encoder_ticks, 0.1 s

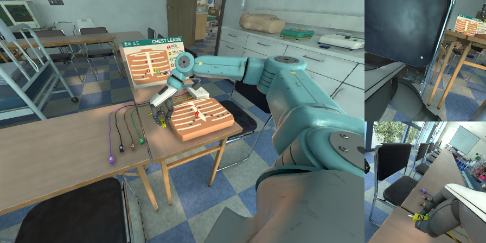R joints 109 71 -93 96 -54 64 137, 524 -301 835, -16 15 -98, 47 88 6, 1, tips 16 35 124, 17 58 125, 6 45 63. L joints -34 41 -29 114 23 13 46, 208 114 569, 6 -82 -56, -100 -7 -1, 96, tips 15 12 123, 21 -106 124, 4 -106 125. Torso joints 130. Base. Head -48 42. Camera 209 -62 1186, 50 -55 -67, -74 -67 0
3291,2859,985,3137,1435,2778,3605,1,16,35,124,17,58,125,6,45,63,1666,2519,1722,3345,2309,2196,2574,96,15,12,123,21,-106,124,4,-106,125,130,0,0,2048,1502,2526

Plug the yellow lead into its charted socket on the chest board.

3308,2938,1007,3208,1393,2750,3560,0,18,52,118,19,41,118,6,45,63,1666,2519,1722,3345,2309,2196,2574,96,15,12,123,21,-106,124,4,-106,125,130,0,0,2048,1503,2527
